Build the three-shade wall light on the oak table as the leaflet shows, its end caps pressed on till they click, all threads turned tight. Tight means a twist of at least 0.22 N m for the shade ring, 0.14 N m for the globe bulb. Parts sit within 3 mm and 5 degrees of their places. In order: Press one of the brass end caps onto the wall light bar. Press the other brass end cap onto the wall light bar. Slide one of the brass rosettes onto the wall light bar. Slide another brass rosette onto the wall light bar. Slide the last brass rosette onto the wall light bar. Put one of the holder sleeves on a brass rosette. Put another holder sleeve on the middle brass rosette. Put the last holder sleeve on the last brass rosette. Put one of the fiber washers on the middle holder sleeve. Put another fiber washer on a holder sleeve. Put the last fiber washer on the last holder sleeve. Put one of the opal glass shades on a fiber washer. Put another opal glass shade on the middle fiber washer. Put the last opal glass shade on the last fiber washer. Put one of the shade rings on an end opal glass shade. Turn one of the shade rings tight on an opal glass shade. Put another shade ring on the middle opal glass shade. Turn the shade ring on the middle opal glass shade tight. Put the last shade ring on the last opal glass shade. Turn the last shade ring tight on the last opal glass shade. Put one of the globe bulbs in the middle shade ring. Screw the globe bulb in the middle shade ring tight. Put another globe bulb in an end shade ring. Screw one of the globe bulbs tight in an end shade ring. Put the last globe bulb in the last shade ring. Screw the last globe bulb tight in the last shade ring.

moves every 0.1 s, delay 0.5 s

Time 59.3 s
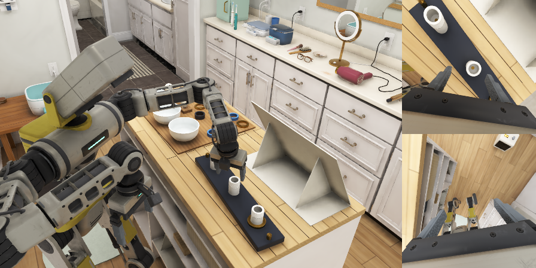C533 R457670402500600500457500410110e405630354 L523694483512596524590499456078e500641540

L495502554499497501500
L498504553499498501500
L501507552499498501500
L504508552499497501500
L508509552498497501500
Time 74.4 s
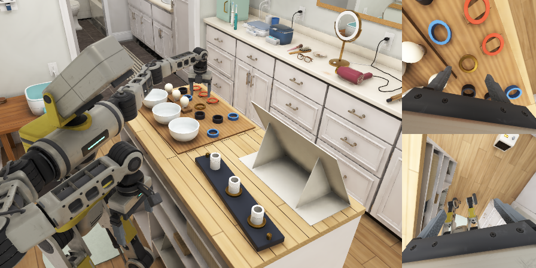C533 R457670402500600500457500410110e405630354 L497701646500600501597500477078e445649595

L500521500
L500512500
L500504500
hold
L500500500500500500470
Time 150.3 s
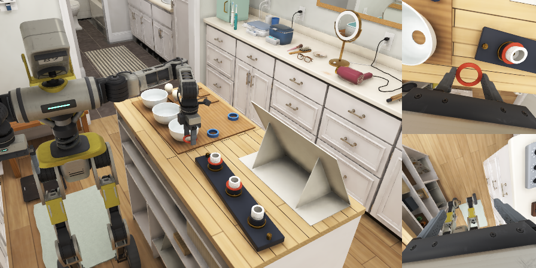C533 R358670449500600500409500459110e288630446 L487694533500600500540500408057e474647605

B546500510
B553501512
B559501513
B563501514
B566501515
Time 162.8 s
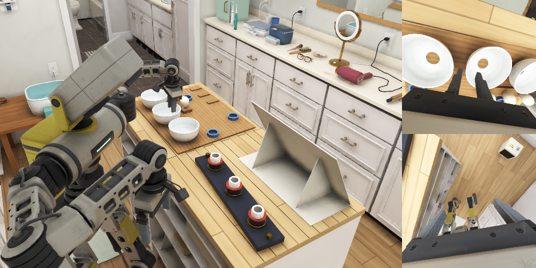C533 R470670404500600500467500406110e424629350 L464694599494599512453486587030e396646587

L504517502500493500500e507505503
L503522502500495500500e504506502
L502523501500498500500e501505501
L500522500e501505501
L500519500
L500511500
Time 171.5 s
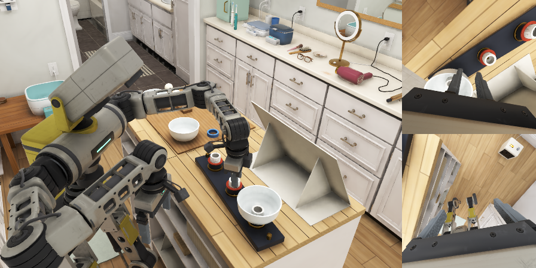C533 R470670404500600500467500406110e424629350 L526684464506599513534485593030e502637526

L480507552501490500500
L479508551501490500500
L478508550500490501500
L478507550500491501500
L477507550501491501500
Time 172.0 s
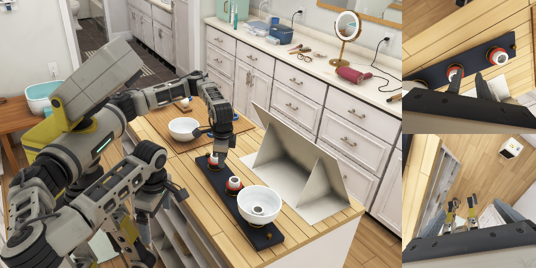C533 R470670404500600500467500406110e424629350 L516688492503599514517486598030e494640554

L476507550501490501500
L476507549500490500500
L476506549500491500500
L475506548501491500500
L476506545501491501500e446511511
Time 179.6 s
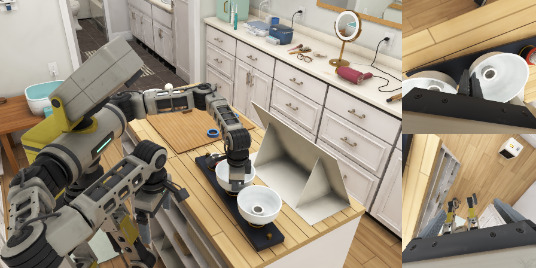C533 R470670404500600500467500406110e424629350 L526696465501599514505486599004e502641526

hold
hold
L500488500
L499476502
L496473511500499500500
L492476523500498500510
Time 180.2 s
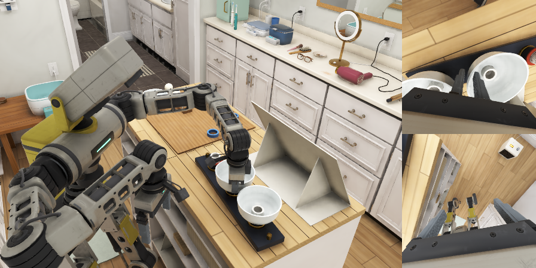C533 R470670404500600500467500406110e424629350 L526696465501599514505486599021e502641526

L487485537500496500500
L484495548500495500500
L482500553500494500500
L481500553500494501500
L480500553501494501500
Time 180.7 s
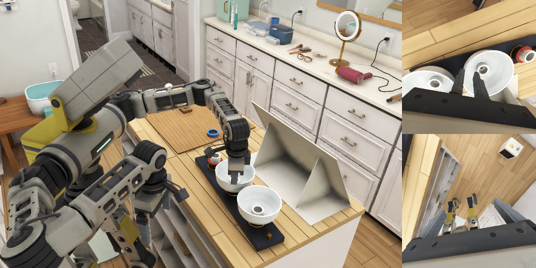C533 R470670404500600500467500406110e424629350 L525686469501599515504485599021e501637528

L480501553501494501500
L481502553500494500500
L481503553500494500500
L480504552501494501500
L480504552501494501500
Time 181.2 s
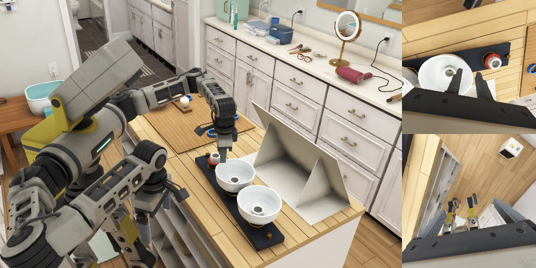C533 R470670404500600500467500406110e424629350 L516684495500599514495486599031e494637553

L480505552500494500500
L479505552500494500500
L479504552501494501500
L479504551501494501500
L478505551500494500500
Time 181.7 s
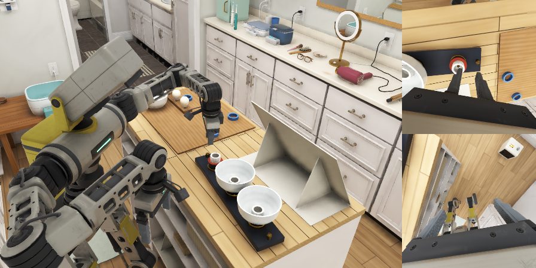C533 R470670404500600500467500406110e424629350 L505685524498599514484486598031e476643577

L477505551500494500500
L477505551500494500500e445501505
L477505550501495500500e447489501
Re500500500 L476504550501495500500e450480497
L476504550501494500500e453476493
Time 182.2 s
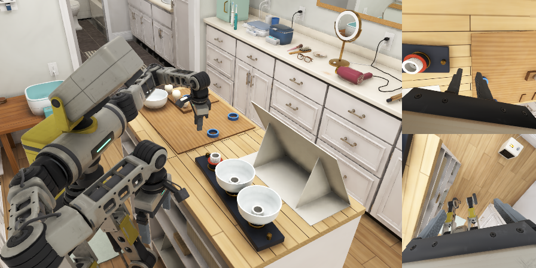C533 R470670404500600500467500406110e424629350 L494688552496599514473486595031e448650592

L476504550500494500500e461477490
L475504550500494500500e468488490
L474503549501494500500
L473504549501494500500
L472505548500494500500
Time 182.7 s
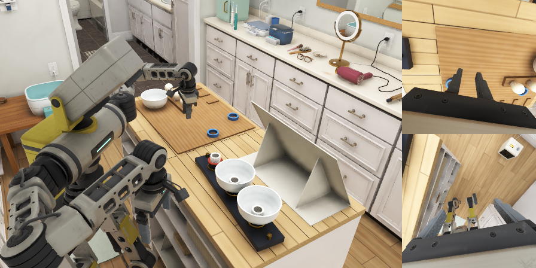C533 R470670404500600500467500406110e424629350 L481690580495599513463486592031e418648594

L472505548500494500500e486503494
L471505548501494500500e489503495
L471505547501494500500e493503497
L472504544501495500500e497502499
L474504539500495500500e498502499
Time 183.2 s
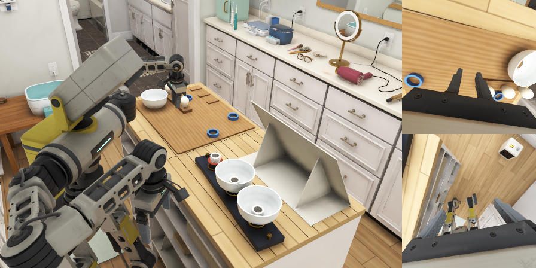C533 R470670404500600500467500406110e424629350 L467693607493599513453486587031e400642589

L480503530500496500500
L487502520
L494500509501499500500
hold
L500500500
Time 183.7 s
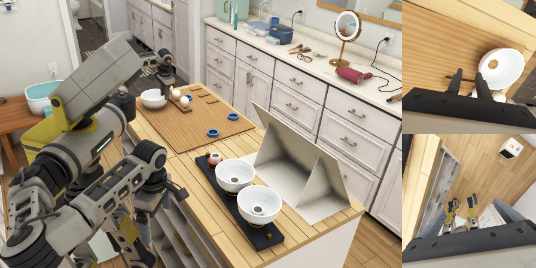C533 R470670404500600500467500406110e424629350 L451695632492599512444486581031e395643586

hold
hold
hold
hold
hold
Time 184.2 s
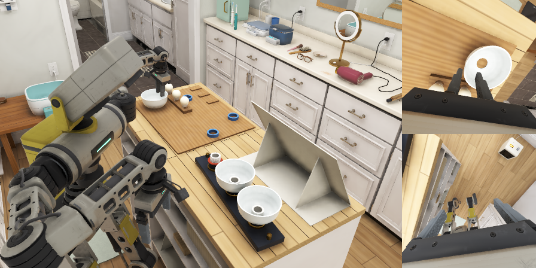C533 R470670404500600500467500406110e424629350 L446696639492599512441486579031e395643586

L501500500
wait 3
L503505501500493500500
L506512502500488500500
L505518502500490500500
L502522501500495500500
L500522500500498500500e501509501
L500519500e501510501
L501512500
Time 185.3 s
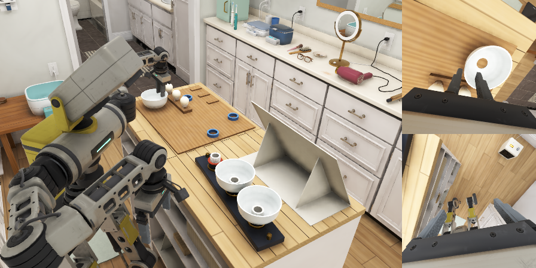C533 R470670404500600500467500406110e424629350 L447697639492599512438486577031e396643587

hold
hold
L500499500500500500470
hold
L499500500
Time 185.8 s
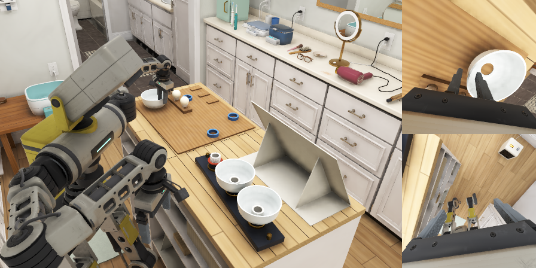C533 R470670404500600500467500406110e424629350 L448707640490599511430486570031e398647588

hold
hold
hold
L501490497
L505480492
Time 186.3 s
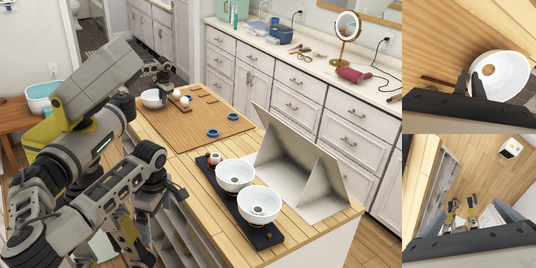C533 R470670404500600500467500406110e424629350 L448708640490599511430486570003e398648588

L514478481
L523483469500499501500e503494501
L528488461e505497502
L530492457500499500500e507499503
L529493455500498500500e510499504
L529493455e513498505
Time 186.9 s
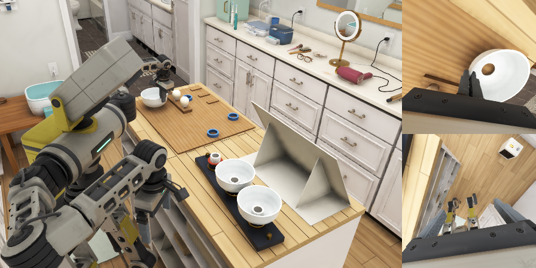C533 R470670404500600500467500406110e424629350 L449704638491599510430486570004e398646588

L529493455500499500500e516499506
L528493454e521501507
L527493454500499500500
L526493454500498501500e527494507
L526493454e532490506
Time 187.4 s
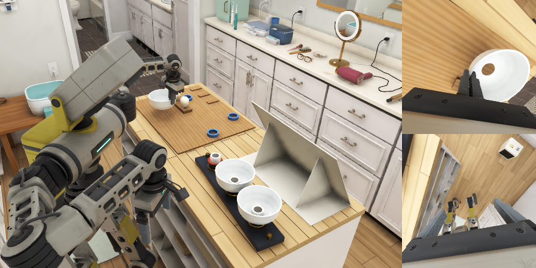C533 R470670404500600500467500406110e424629350 L463698618490599510428486568004e400644589

L526494453500499500500
L526494453500499500500
L526493454500499500500
L525493453500499500500
L525493453500498500500
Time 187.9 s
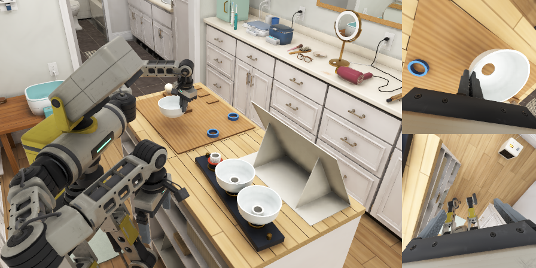C533 R470670404500600500467500406110e424629350 L478695593490599510427486567004e412643592

L525493453
L525493453500499500500
L525493453500499500500
L525493453500499500500
L525494453500499500500e551507474
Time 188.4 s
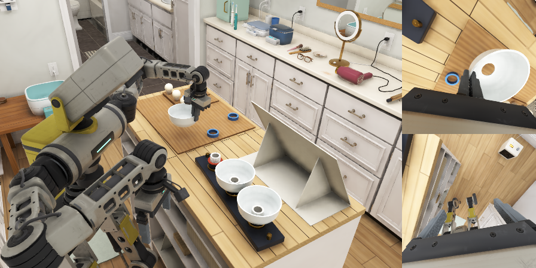C533 R470670404500600500467500406110e424629350 L492691567490599510425486565004e434643594

L525494454500499500500e548503470
L525494454500498500500e544501467
L525495454e540496465
Re499498500 L524497456500499500500e533488466
L521500460e526483469
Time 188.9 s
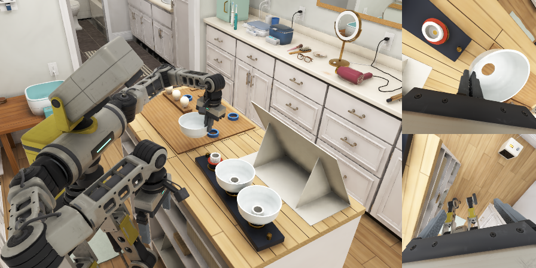C533 R470670404500600500467500406110e424629350 L506688541489599509424486563004e462649586

Re501504500 L516502471500499500500e518486476
L511503481e511493484
L505503492e506498491
L501501498
hold
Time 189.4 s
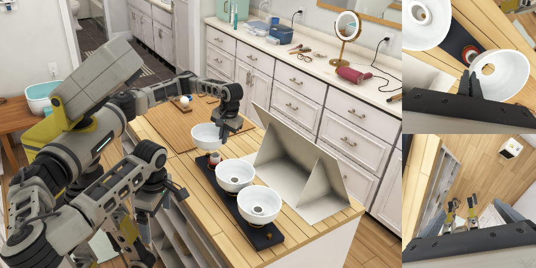C533 R470670404500600500467500406110e424628350 L520685516489599509422486561004e485648568

L500499500
L500499500501500501500
hold
hold
hold
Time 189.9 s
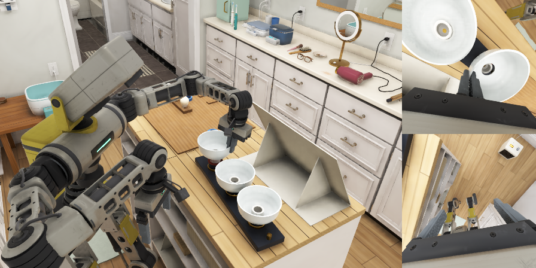C533 R470670404500600500467500406110e424629350 L525687507489599509421486560004e490644561

hold
L499499500
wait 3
L500503502
L501506503
L501509502
L500511500
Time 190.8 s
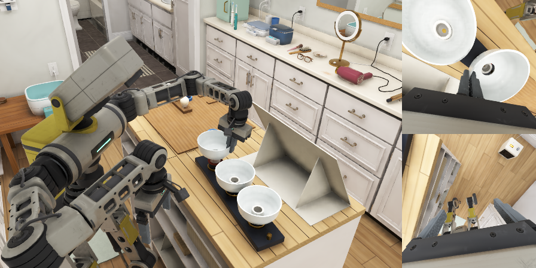C533 R470670404500600500467500406110e424629350 L525687507489599509421486560004e490644561

L499514500
L500515500
L500510500
hold
hold
hold
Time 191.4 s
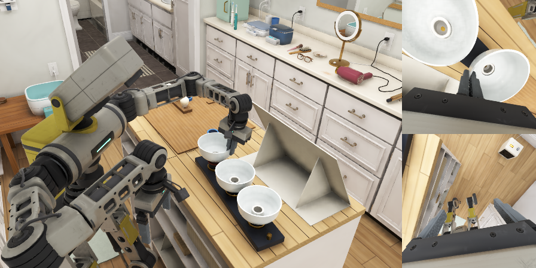C533 R470670404500600500467500406110e424629350 L525691508489599509421486560004e490646561

L500500501500500500517
hold
L500500500
hold
hold
hold
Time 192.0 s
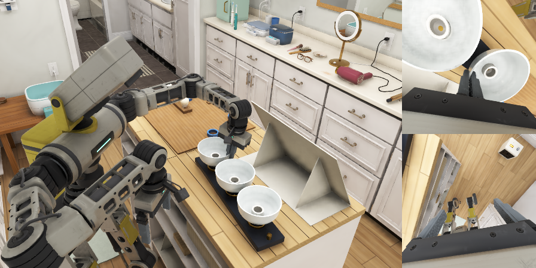C533 R470670404500600500467500406110e424629350 L525695507489599509421485560004e490647561

L500490500
L499479501
L496473506500499500500
L491474513499497500540
L485483525499494499540
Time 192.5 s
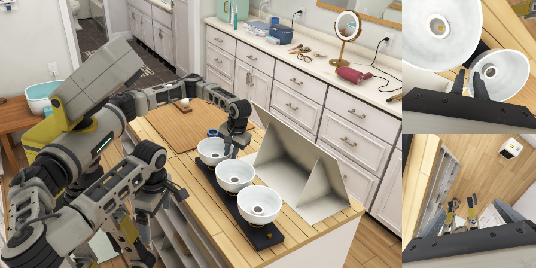C533 R470670404500600500467500406110e424629350 L525695508489599509421485560021e490647562

L480493537499492498540
L479500544499491498519
L482501546499491498500
L486502548499491498500
L489504549499491498500
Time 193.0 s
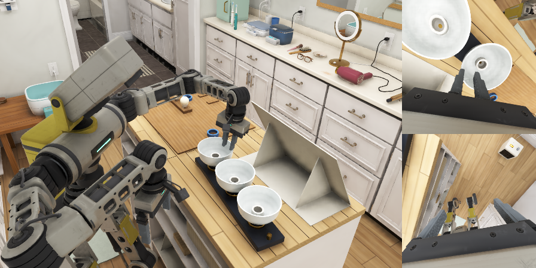C533 R470670404500600500467500406110e424629350 L522684512489599508419487558038e488644564

L492510548499491498500
L494516546499491498500
L497522545499492498500
L499526544500492498500
L500527543500492498500e474503509
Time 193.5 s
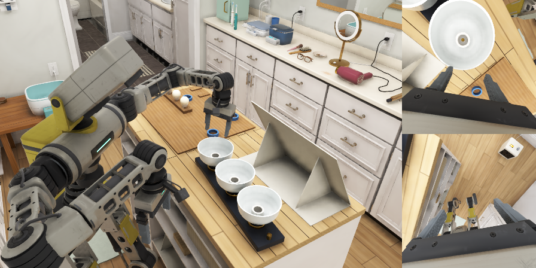C533 R470670404500600500467500406110e424629350 L513684536493600504410492543072e469646582

L501527542500492497500e478503507
L502525539500493497500e482502505
L502522535500493498500e487501504
L501517527500495499500e492500502
L501511518500497499500e495500502
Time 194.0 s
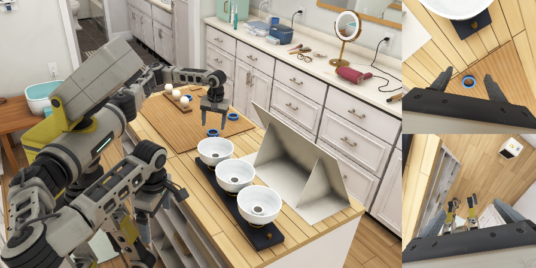C533 R470670404500600500467500406110e424629350 L511695561496600501404496529072e450648591

L500505509e497500501
Le499500501
hold
hold
hold
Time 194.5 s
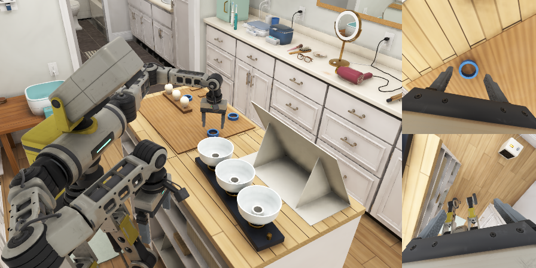C533 R470670404500600500467500406110e424630350 L511707579499600500401499517072e441649593

L501509499
L501518498
L500521499
L500518500
L500511500
hold
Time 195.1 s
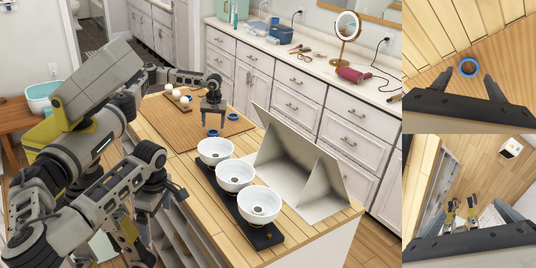C533 R470670404500600500467500406110e424630350 L511708581500600500401500517072e441649593

hold
L500500500500500500470
hold
hold
hold
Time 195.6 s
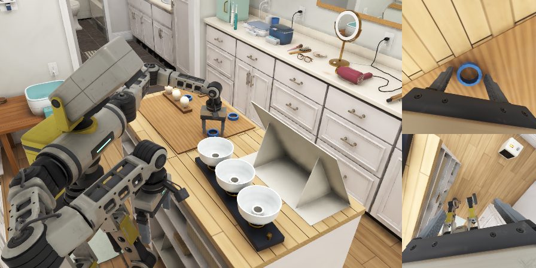C533 R470670404500600500467500406110e424630350 L512716580500600501401500517072e442649593

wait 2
L500488498
L500476494
L500468481500499500500
L500466468
L500466460500499500500
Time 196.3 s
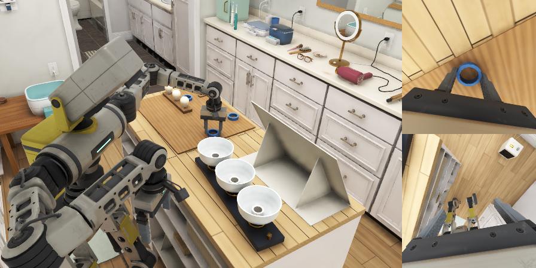C533 R470670404500600500467500406110e424630350 L512716580500600501401500517053e442649593

L501467457
L502468455500499501500
L503469455500498501500
L504472453499498500500
L505478451
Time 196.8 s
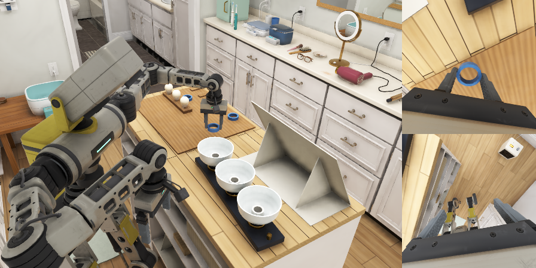C533 R470670404500600500467500406110e424630350 L512702570500600501401500516053e443649593

L506487448500499500500e537494481
L507496446500498500500e538492478
L509500445e538492474
L510500446499499500500
L512499446499498500500
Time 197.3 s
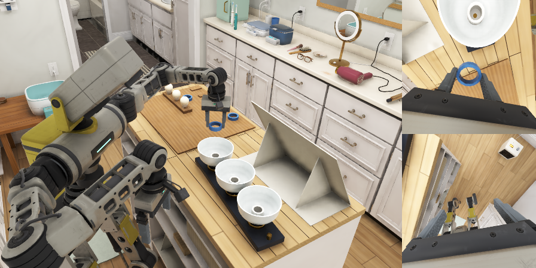C533 R470670404500600500467500406110e424630350 L513685545500600501401500513053e456648589

L513500446
L514501446500499500500
L515501447500498500500
L516500447
L517500448499498499500
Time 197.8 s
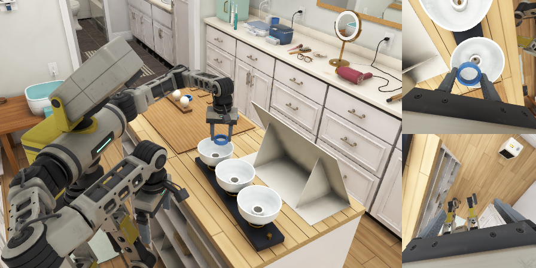C533 R470670404500600500467500406110e424630350 L518683516500600501401500510053e477645576

L519500448
L520500448500499499500
L521500449500499500500
L523500450499498499500
L524500451499498499500
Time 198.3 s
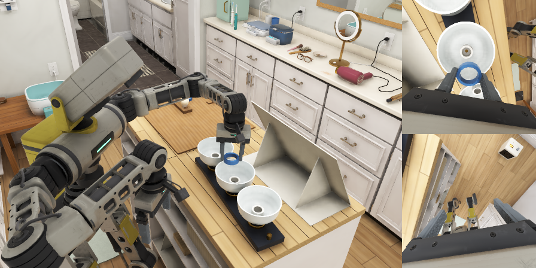C533 R470670404500600500467500406110e424629350 L526683487499600501400499507053e495642553

L523503455
L518513467500499499500
L512524480
L506526491
L503521498
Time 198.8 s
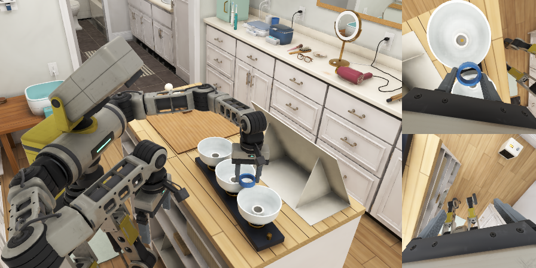C533 R470670404500600500467500406110e424629350 L537683459499600500400499503053e502641524

L501512501
hold
hold
hold
hold
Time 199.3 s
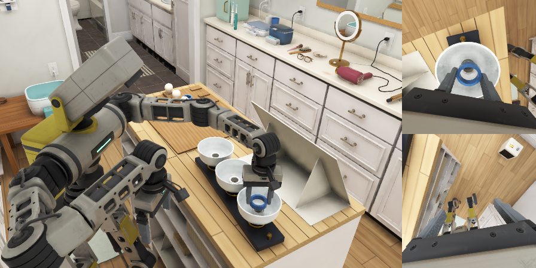C533 R470670404500600500467500406110e424629350 L543693445500600501400500502053e501644503

L501503500
L502507500
L501510500
L500511500
L500511500
L500509500
L500505500
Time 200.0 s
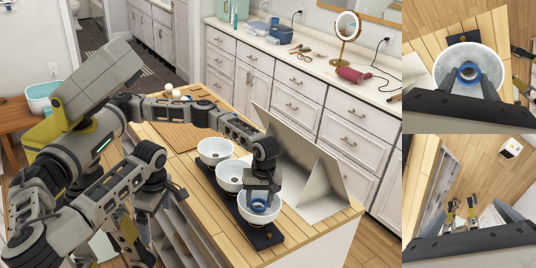C533 R470670404500600500467500406110e424629350 L543696446500600500400500502053e501645503

L500502500
hold
hold
L501501500500522500500
L501501500500544500500
